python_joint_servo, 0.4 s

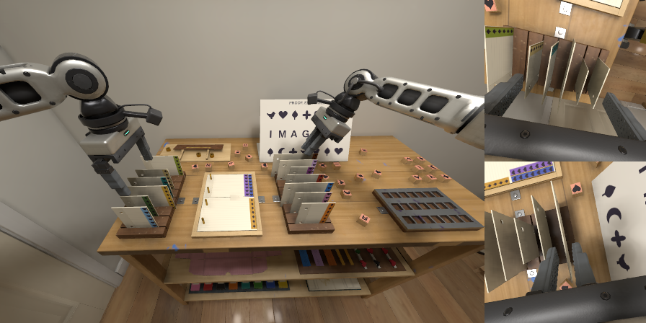R joints 92 46 -91 72 -68 80 -65, 539 -227 124, 0 40 -91, 100 0 0, 20. L joints 103 56 -94 109 99 -94 -38, 416 243 158, 0 0 -100, -100 1 0, 110. Torso joints 408. Base. Head -2 40. Camera 125 -3 430, 76 -3 -65, -3 -100 0
right.servo_j([1.604, 0.800, -1.581, 1.263, -1.180, 1.404, -1.134])
right.gripper.move(0.020)
left.servo_j([1.803, 0.985, -1.643, 1.903, 1.732, -1.644, -0.663])
left.gripper.move(0.110)
torso.move(0.408)
base.move(0.000, 0.000, 0.000)
head.move(-0.034, 0.706)

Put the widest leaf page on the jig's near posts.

right.servo_j([1.566, 0.812, -1.587, 1.286, -1.194, 1.363, -1.138])
